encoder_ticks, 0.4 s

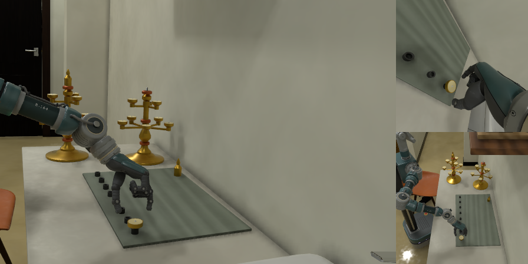R joints 80 130 -104 101 57 -33 19, 154 -717 79, -20 -32 -93, 84 -54 0, 42, tips 15 8 124, 14 85 125, 7 44 74, -10 40 66, -21 39 60. Torso joints 630. Base. Camera -601 -1403 495, 81 55 -20, 57 -82 7
2960,3532,859,3193,2695,1668,2259,42,15,8,124,14,85,125,7,44,74,-10,40,66,-21,39,60,630,0,0,2048

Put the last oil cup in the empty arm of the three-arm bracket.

2993,3509,799,3168,2643,1692,2298,31,15,15,124,14,77,125,7,44,74,-10,40,65,-22,39,59,630,0,0,2048
